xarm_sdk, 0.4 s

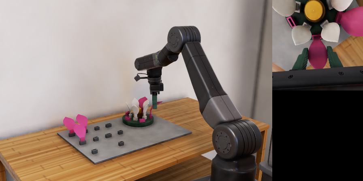R 707 -77 903, -2 -4 -100, 88 -47 0, 43. Base. Camera -652 755 1430, 85 -45 -27, -47 -88 1
arm.set_servo_cartesian([706.6, -77.1, 902.9, -180.0, 2.5, 62.2])
arm.set_gripper_position(331)
base.move(0.0, 0.0, 0.0)

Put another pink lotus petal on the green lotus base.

arm.set_servo_cartesian([706.5, -77.0, 886.8, -179.9, 2.5, 62.2])
arm.set_gripper_position(312)
base.move(-0.1, 0.1, 0.0)
